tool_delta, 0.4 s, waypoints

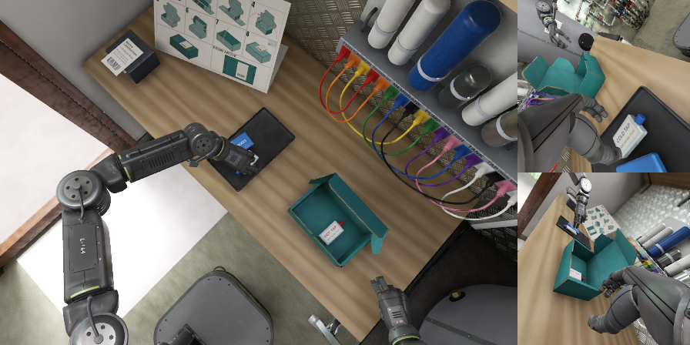R 303 904 -108, 7 96 26, -21 -24 95, 38, tips 13 14 104, 20 65 106, 5 65 105, -8 33 56, -18 33 50. L -40 995 259, 26 91 31, -78 0 63, 50, tips 13 -8 105, 20 -70 105, 5 -71 106, -8 -33 56, -18 -33 50. Base. Camera 1059, 0 98 22, 100 0 0

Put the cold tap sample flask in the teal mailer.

R500500500500500500501t500500500i500500500r500500500l500500500 L518500542t500500500m500500500r500500500l500500500
